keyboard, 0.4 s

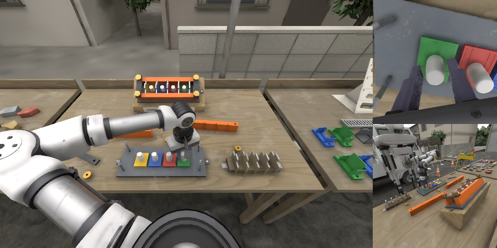R -11 517 333, 0 100 0, -91 0 -42, 34. Base. Head 0 45. Camera 572, 0 71 71, 100 0 0

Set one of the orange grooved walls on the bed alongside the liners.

> d12 r51 w26 q9 z8
